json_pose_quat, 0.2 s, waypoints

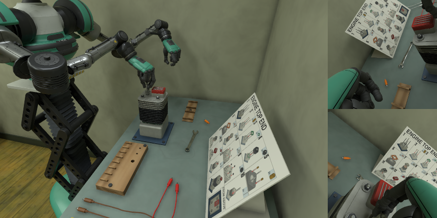R 444 68 254, 0 0 -100, 100 -1 0, 2, tips 14 38 124, 24 54 125, 7 56 126, -10 43 56, -22 42 51. L 491 310 278, -1 2 -100, -77 64 2, 10, tips 18 -29 106, 18 -64 108, 7 -44 74, -10 -40 66, -21 -39 59. Base. Camera 747 -676 582, -25 83 -49, 96 28 -1
{"right": {"position": [0.444, 0.068, 0.254], "rotation": [0.000, -0.711, -0.703, -0.002], "gripper": 0.002, "thumb": [0.014, 0.038, 0.124], "index": [0.024, 0.054, 0.125], "middle": [0.007, 0.056, 0.126], "ring": [-0.010, 0.043, 0.056], "little": [-0.022, 0.042, 0.051]}, "left": {"position": [0.491, 0.310, 0.278], "rotation": [0.000, -0.425, 0.905, 0.011], "gripper": 0.010, "thumb": [0.018, -0.029, 0.106], "index": [0.018, -0.064, 0.108], "middle": [0.007, -0.044, 0.074], "ring": [-0.010, -0.040, 0.066], "little": [-0.021, -0.039, 0.059]}, "base": [0.000, 0.000, 0.000]}

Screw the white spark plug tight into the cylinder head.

{"right": {"position": [0.445, 0.068, 0.256], "rotation": [0.000, -0.712, -0.703, -0.003], "gripper": 0.001, "thumb": [0.014, 0.037, 0.124], "ring": [-0.010, 0.044, 0.055], "little": [-0.021, 0.042, 0.051]}, "left": {"position": [0.491, 0.311, 0.278], "index": [0.017, -0.064, 0.108], "middle": [0.006, -0.044, 0.074]}}
